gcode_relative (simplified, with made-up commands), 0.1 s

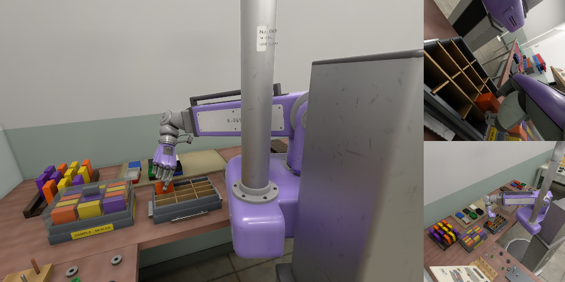R 219 428 84, -11 33 -94, -96 -28 1, 8, tips 15 28 122, 16 71 123, 7 33 70, -8 29 65, -17 31 57. Base. Camera -385 244 441, 95 2 -33, 0 -100 -5

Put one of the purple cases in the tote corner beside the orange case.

G91 G1 X0.0 Y0.0 Z0.0 A0.0 B0.0 C0.0 S12.7
M100 (middle) 0.0 1.0 2.8
M100 (ring) -0.3 1.0 3.7
M100 (little) 0.0 0.5 2.7
